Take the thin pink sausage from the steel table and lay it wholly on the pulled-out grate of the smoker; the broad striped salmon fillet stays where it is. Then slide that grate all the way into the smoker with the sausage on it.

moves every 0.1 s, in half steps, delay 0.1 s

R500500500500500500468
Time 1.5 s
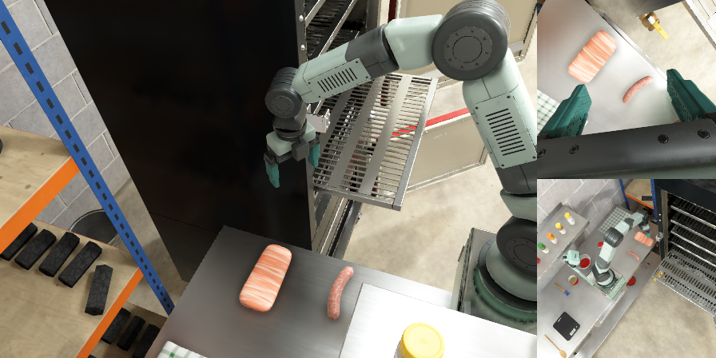C546 R497678427499600505587499550094e567585399

R501502498500498500500
R502506497502494501500
R505514496505486503500
R509524494507480505500
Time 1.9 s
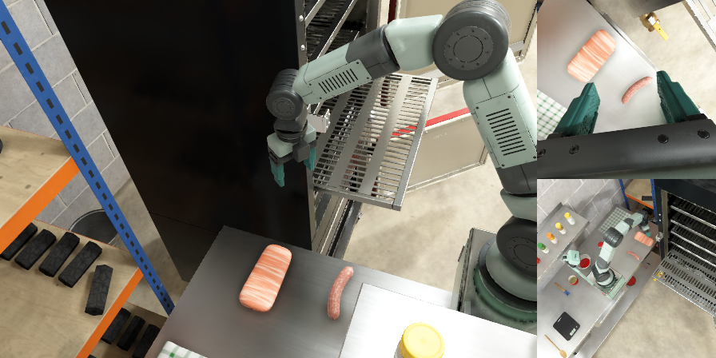C546 R497679427498600506585499552064e567585399

R513534492508472506500
R515538489509466509500
R515540486510462510500
R516542484509462511500
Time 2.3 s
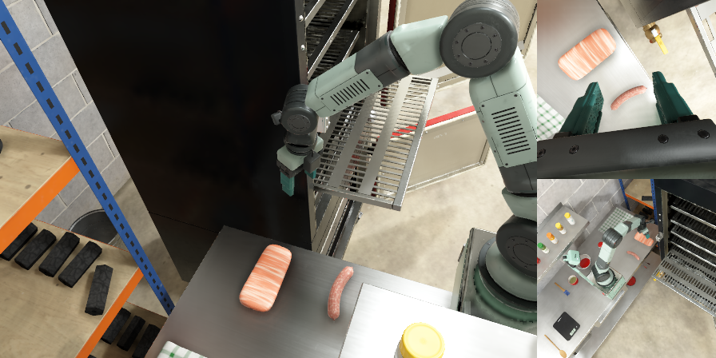C546 R500686425491599510572499569062e570584398

R515542486508462510500
R515542486506462512500
R514542483506462512500
R516542484505462513500e515504520
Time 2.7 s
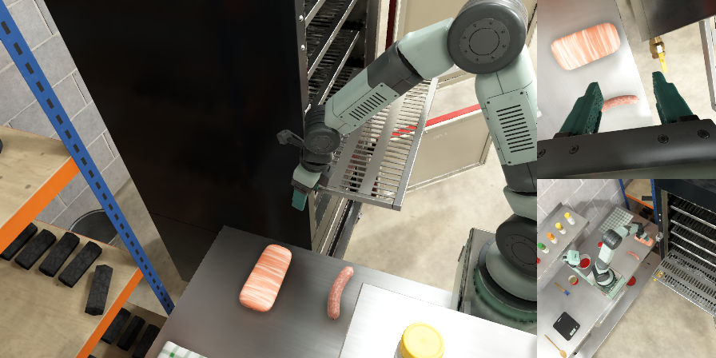C546 R503695422480597512551500586062e572583398

R516540484505464513500e517510534
R514540483502464514500e518514540
R515540482502462514500e516516540
R515540482501462516500e510518539
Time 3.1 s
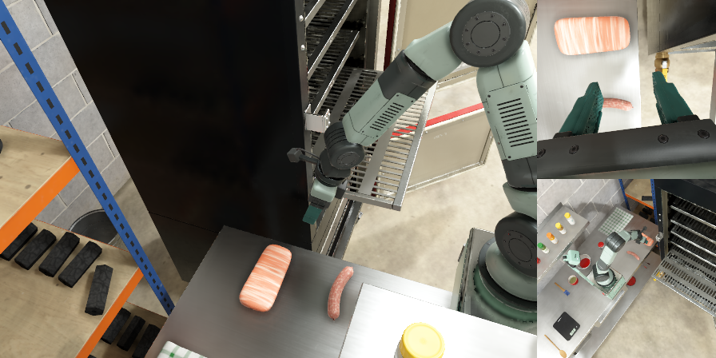C546 R506703418468594508526501596062e575584404

R515542482500462514500
R515542482498462516500
R515540482498464516500
R517538480498464516500
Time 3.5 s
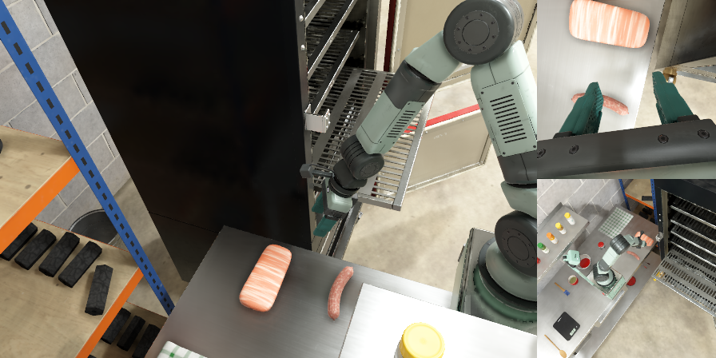C546 R509711415458591500502502600062e576588411

R515538479496462517500
R517538480496462517500
R517538480494464515500
R518538478494464515500
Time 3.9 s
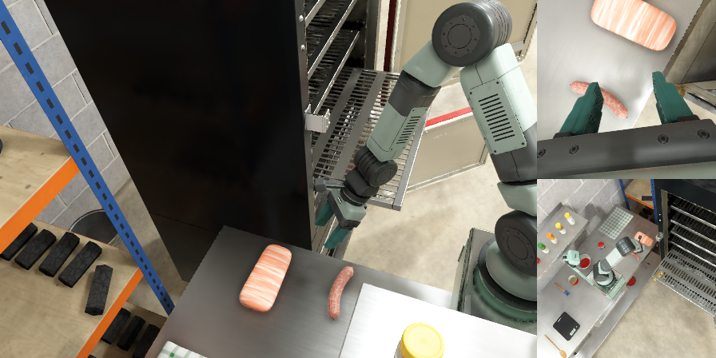C546 R512719410449585483473502596062e576594419

R518538478493464517500
R517536480493464517500
R517534480491464516500
R519536479488464516500
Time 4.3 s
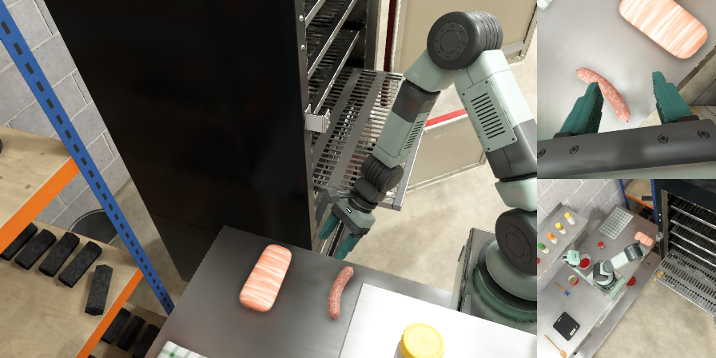C546 R515726407446578468452502588062e579605431

R519536479488464516500
R519534479488464516500e499558536
R518530481490466515500e507558535
R519526484492472511500e511554532
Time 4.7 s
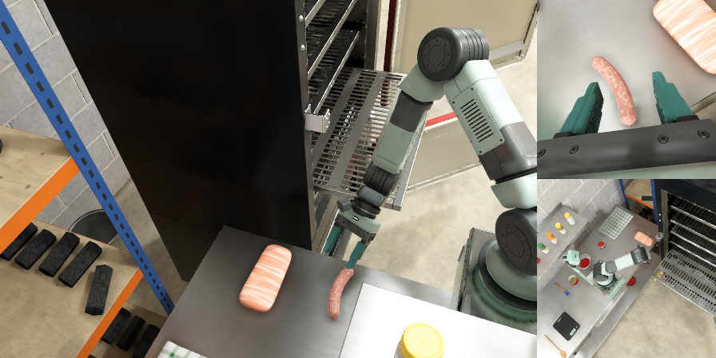C546 R520734402449567446428502570062e578617439

R514520488493478510500e508542523
R509514491494486505500e506530516
R505508496498492503500e503516507
Re500504503
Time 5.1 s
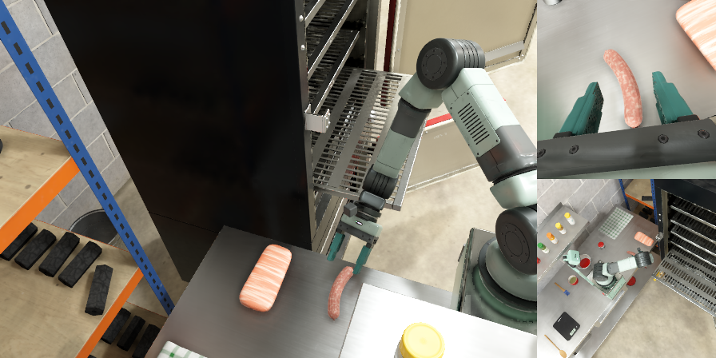C546 R522738399454562436419500559062e580626444

R500500500
hold
hold
R498504496
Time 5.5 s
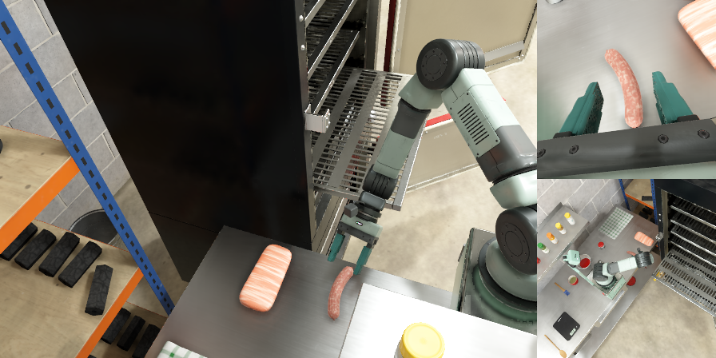C546 R522738399454562436419500558062e580626444

R496512492e506518509
R490526483e509540519
R484542474e508560523
R481552465e504576525
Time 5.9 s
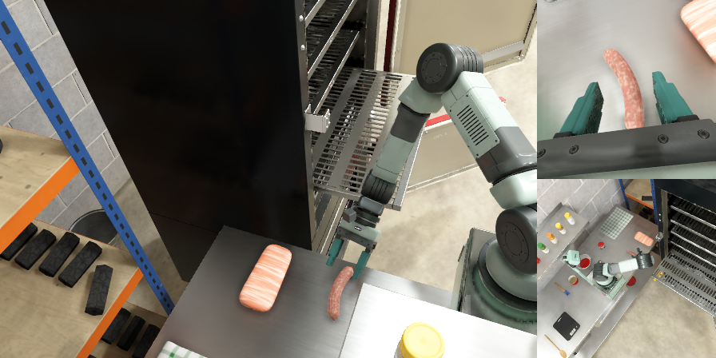C546 R521742397454562436419500558062e581630446

R479552463e501576520
R482544470e495564514
R488530479e493542507
R495516489e496522502
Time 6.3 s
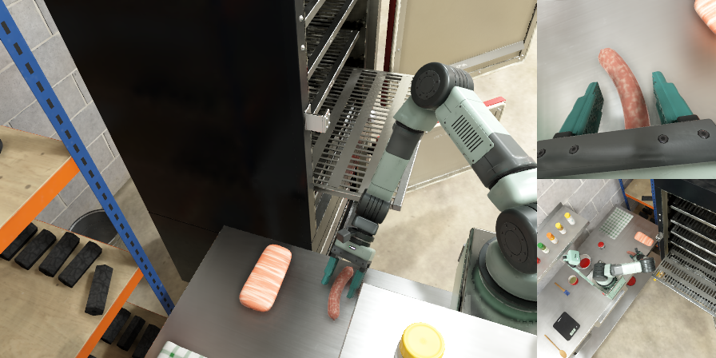C546 R517751390454561436419500558062e581645450

R498508496e497510500
Re500502500
hold
R501498498500498500460
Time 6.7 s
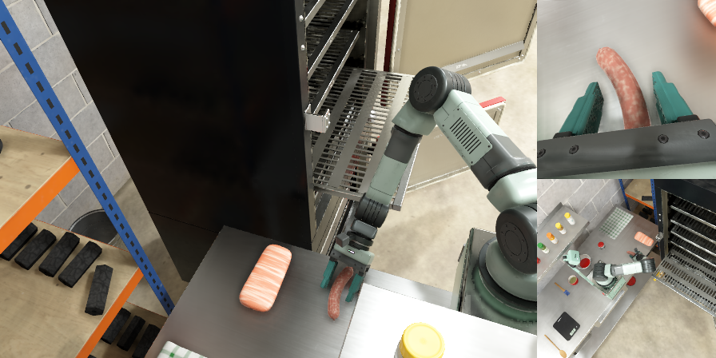C546 R517753389454562436419500558062e580648450

hold
R500500500
hold
hold
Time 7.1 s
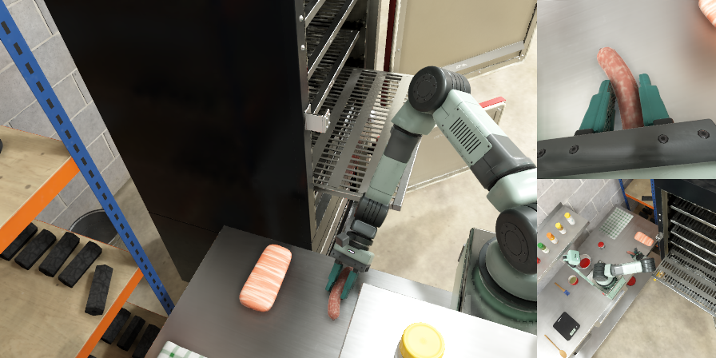C546 R517753389454562436418500558025e579647450

hold
hold
R500490500
R500472500
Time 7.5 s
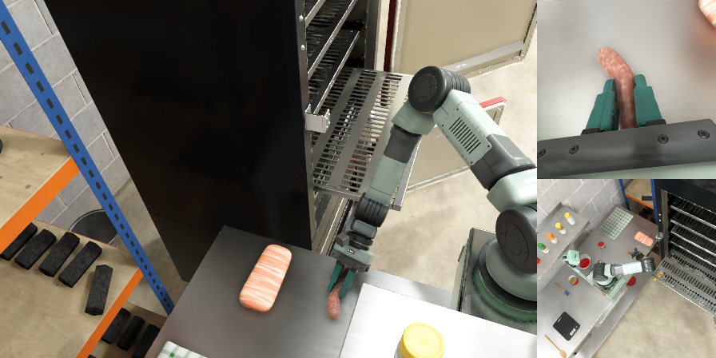C546 R517753389454562436418500558023e579647450

R500444500
R500416500
R500414500
R500432500
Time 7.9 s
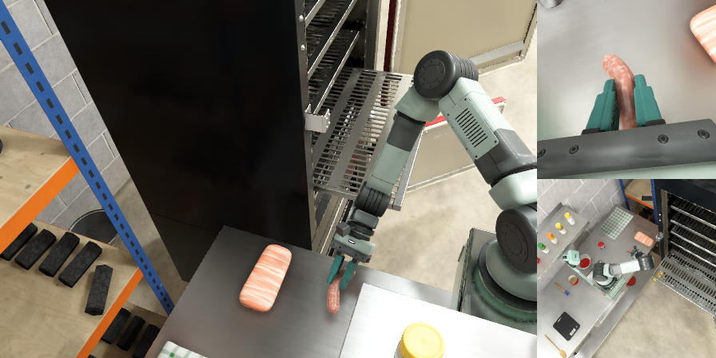C546 R517740389454562436418499558022e580636448

R500460500
hold
hold
hold
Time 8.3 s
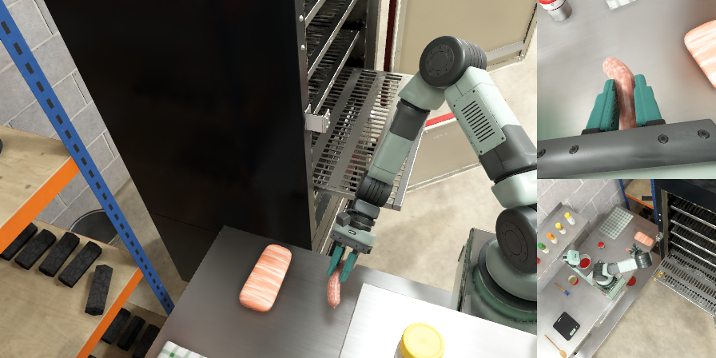C546 R517733389454562436418500558022e581626445

hold
hold
hold
hold
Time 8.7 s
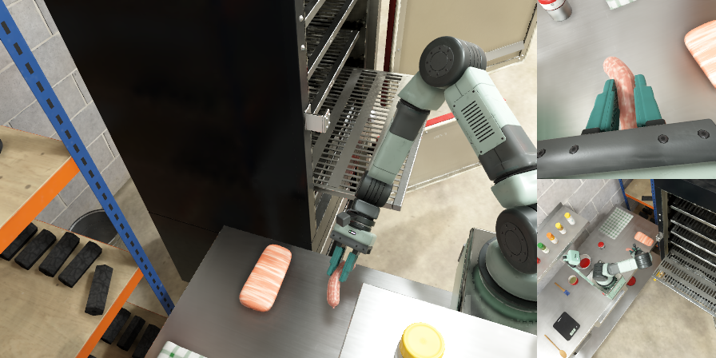C546 R517733389454562436418500558022e581627445

hold
hold
R504492515500506500500e521496505
R509484536500514500500
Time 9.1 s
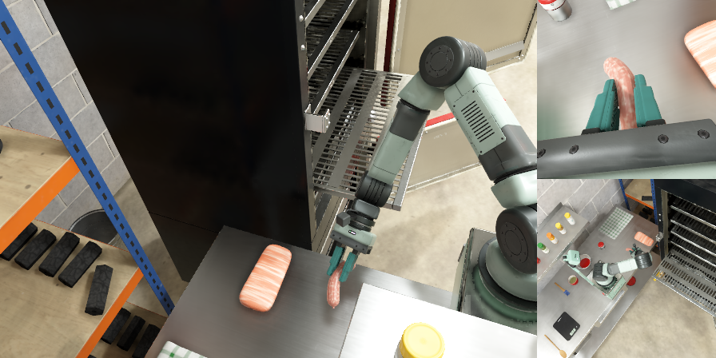C546 R517733389454562436418500558022e581627445

R520472565500524500500
R526462589499532502500
R530458604499536502500
R531460610499538502500
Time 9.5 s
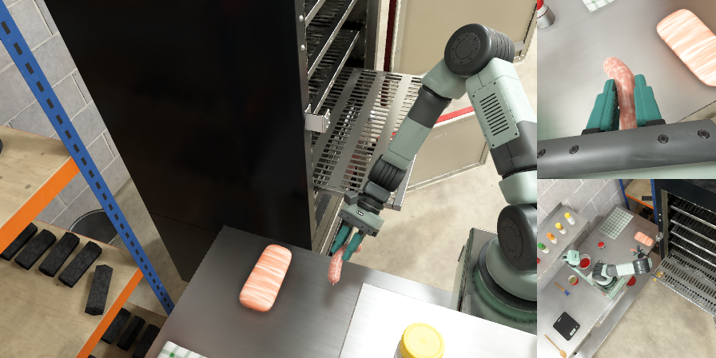C546 R520728401445561444428499570022e593622445

R533464613499540502500
R534468612499542502500
R536474616500542503500
R533478609500540503500
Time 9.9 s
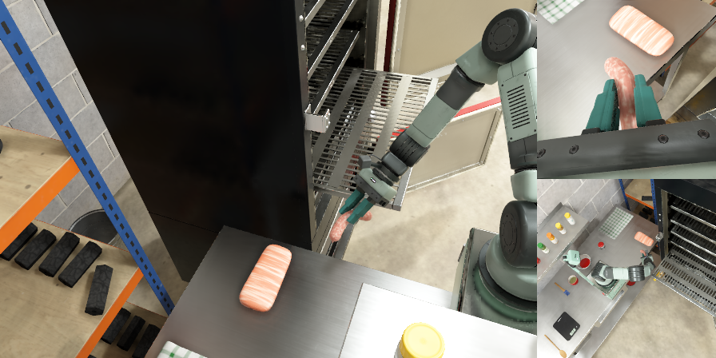C546 R528719427429560464454499589022e609614441

R534484612500540500500
R534488615500542500500e551500490
R535492610499540502500
R537496611500542503500
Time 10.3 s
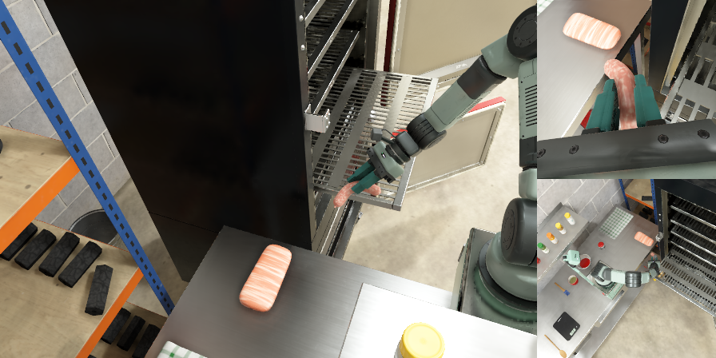C546 R535717451421560486482499598022e620613439

R536500609500540503500
R536502609502542501500
R537504611500542500500
R538504612500542500500
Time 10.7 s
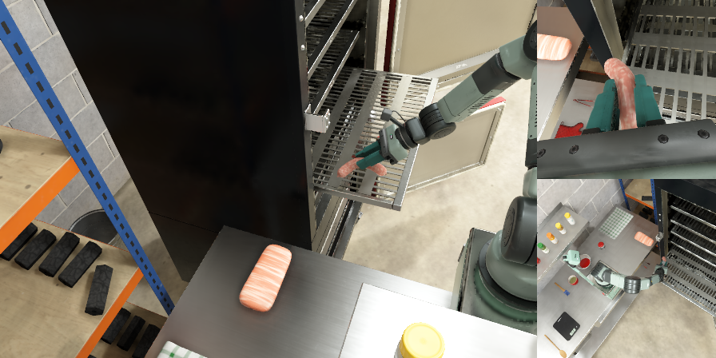C546 R542717473420559509511499599022e628616439

R539504611500542503500e537536506
R541506609500540503500e539542508
R541510612499540502500
R539512611500538500500
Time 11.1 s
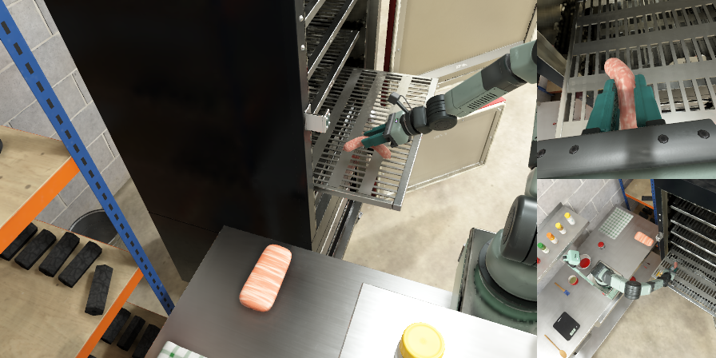C546 R550718496425558532539500592022e634623440

R540518606502534501500
R537520597502530501500e483530520
R529518574500522500500e465512519
R518510551500514500500e461500514
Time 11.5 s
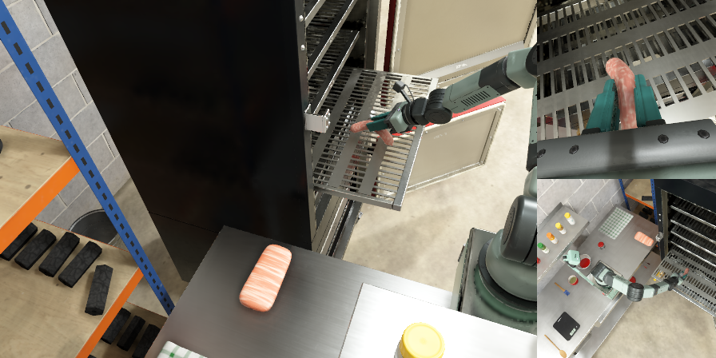C546 R557721515433558546557500582022e635630443

R509504526e475498507
R503502510e490498503
hold
hold
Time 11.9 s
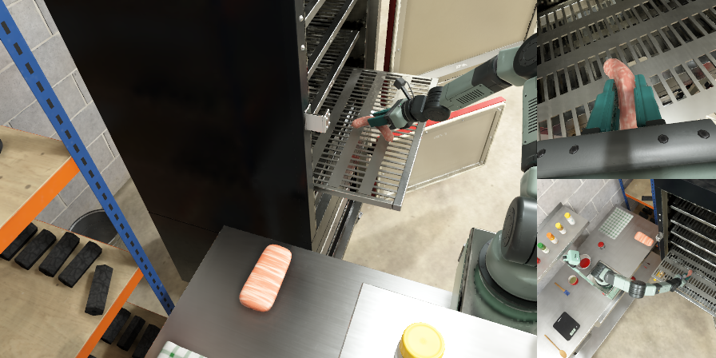C546 R560723522436558550562500578022e630630445

hold
hold
hold
hold
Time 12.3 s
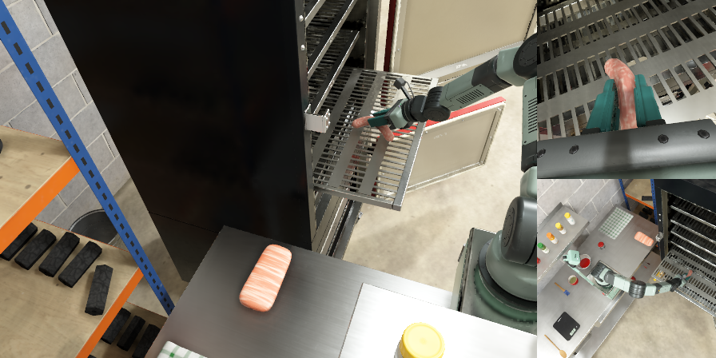C546 R560723522436558550562500578022e630630445

hold
hold
R500510500
R500522500
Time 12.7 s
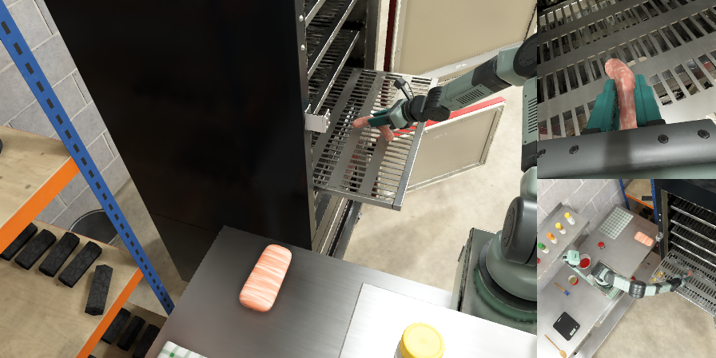C546 R560723522436558550562500578022e630630445

R500540500
R500552500
R498548499
R500532500e489520509
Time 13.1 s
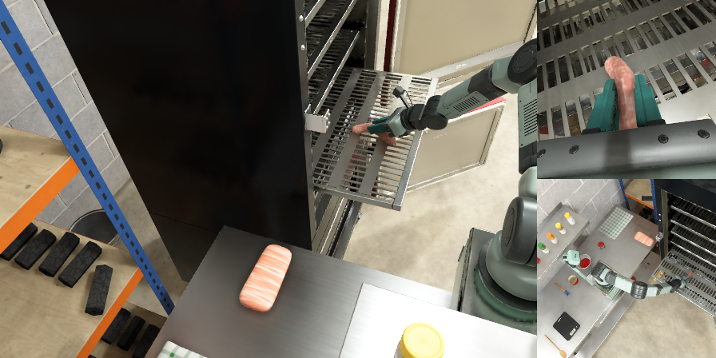C546 R560732522436558550562500579022e629636447

R500516500e489506505
hold
hold
hold
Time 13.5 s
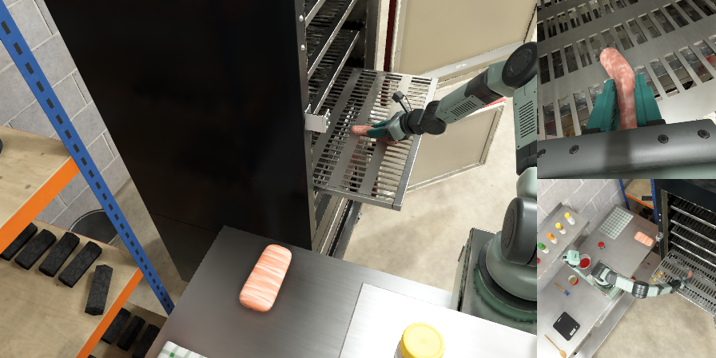C546 R560734522436557551562500578022e627638448

R500502500500500500533
hold
hold
hold
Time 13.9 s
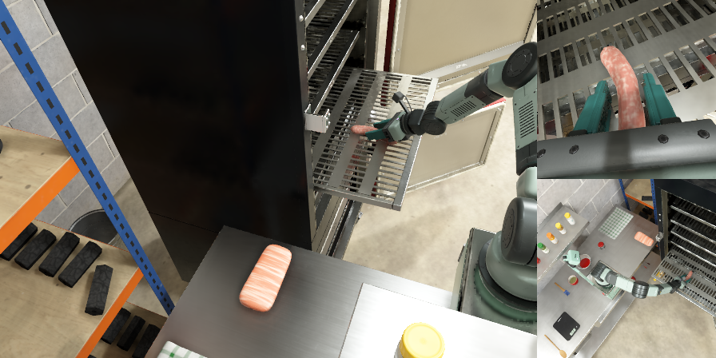C546 R560735522436558551562500578048e627639448

hold
hold
R504494498
R510482492
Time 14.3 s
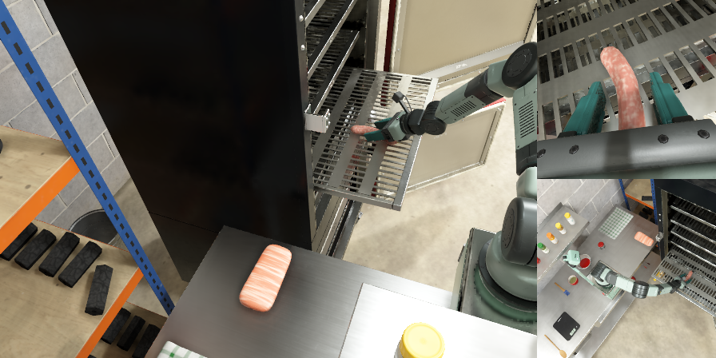C546 R560735522436558551562500578055e627639448

R527464482
R547448472500498500500
R573452466502496501500
R593476465502494501500e560466464
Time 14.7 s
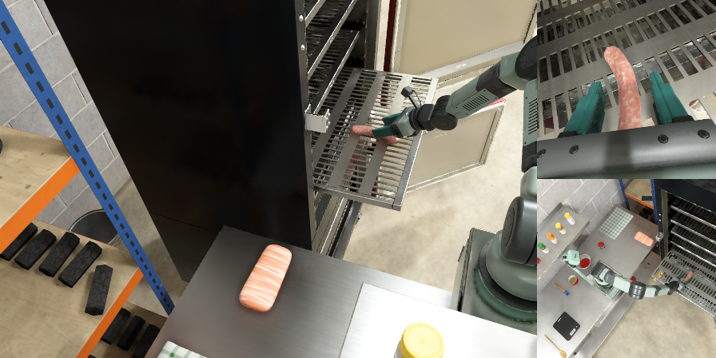C546 R567727517435557550561500579055e631632445

R609500467500494500500e559486468
R611514471499494502500
R613516472500494503500
R610518472502494501500
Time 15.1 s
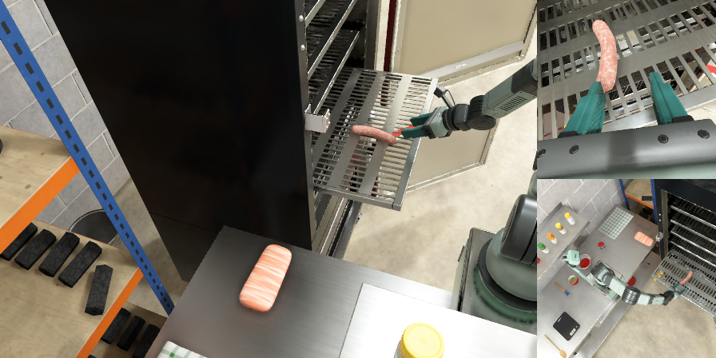C546 R588727511433556548558500581055e642627438

R592514477500494500500
R569512482500496500500
R534506490
hold
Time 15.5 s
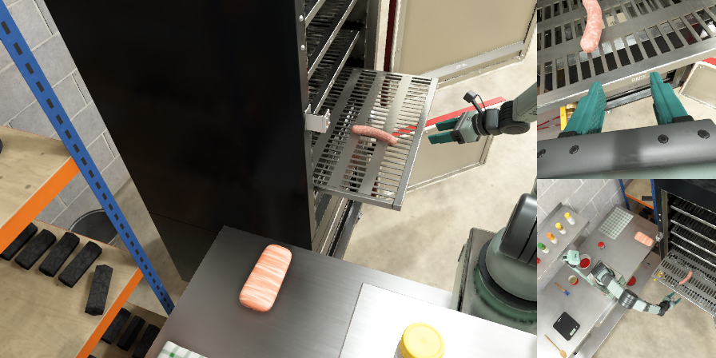C546 R605729506431556546556500583055e649628435

R502500501500498500500
hold
hold
hold
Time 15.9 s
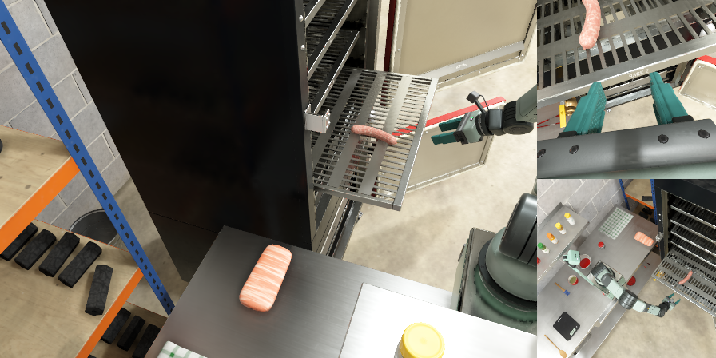C546 R606729506431556546555500584055e650628435

R500510500500500500460
R498522499500500500460
R497542500500500500460
R496556502500500500460e512550511
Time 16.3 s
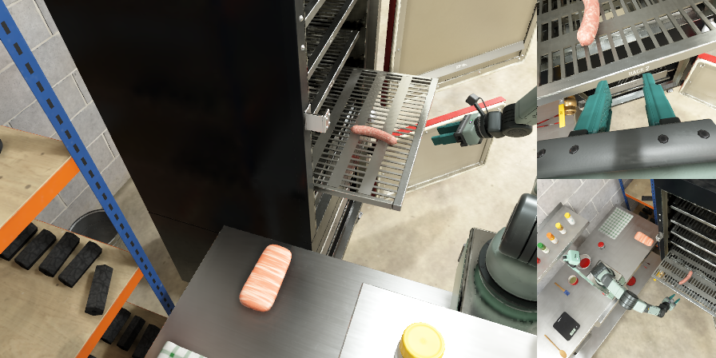C546 R606732506431556545555500584033e650630435

R484560508
R469552513
R456530518
R451512522
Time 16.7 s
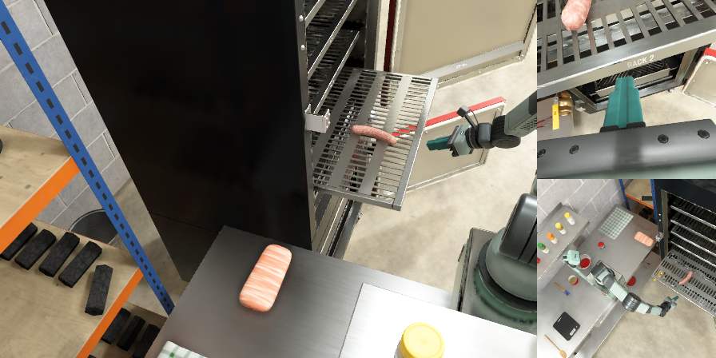C546 R602744508430556545555500584000e650640439

R439500528
R424500532502502501500
R401500543
R388500548500500503500e445528532
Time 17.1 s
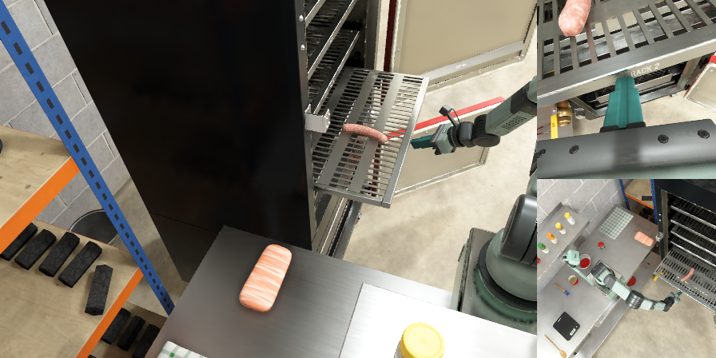C546 R590744514431555546556500583000e645643443

R381500551500500503500
R383500552502500504500
R383500552
R383500552
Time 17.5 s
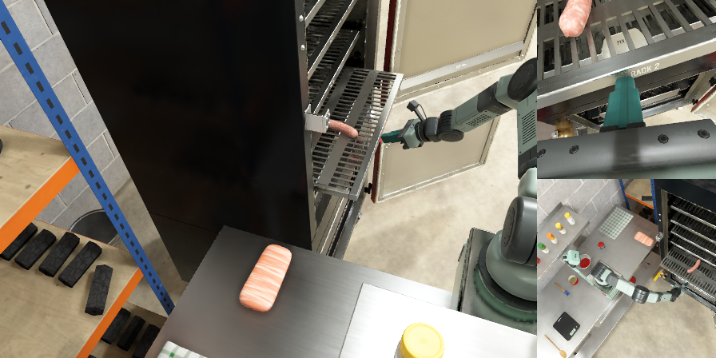C546 R567744523430554547555500583000e633649449

R387500550502500501500
R387500550
R395500546502500504500e413540512
R404500540e419540507
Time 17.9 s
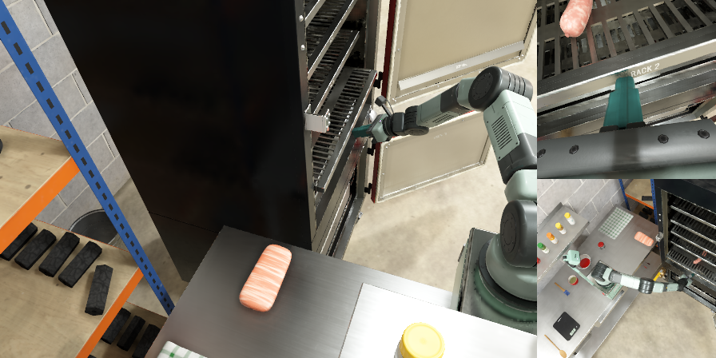C546 R545744533429553547555500583000e615655454

R428500530
R449500520
R466500513
R473500510
